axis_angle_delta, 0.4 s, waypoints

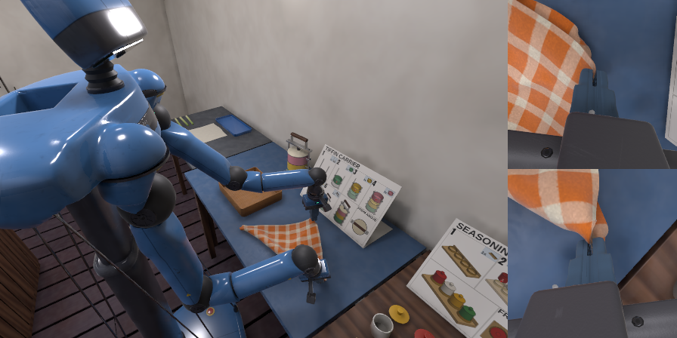R 515 -211 906, 39 19 -90, 89 -34 31, 3. L 631 62 906, 2 1 -100, 99 -12 1, 2. Base. Camera 197 -673 1749, 20 80 -57, 96 -28 -6

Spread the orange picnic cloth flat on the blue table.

right position: 2.1 1.5 3.6; rotation: -0.37 -0.54 0.76 4.9; gripper: 0.6
left position: 0.4 1.7 3.6; rotation: 0.18 -0.89 0.41 5.7; gripper: 0.0
base: 0.0 0.0 0.0
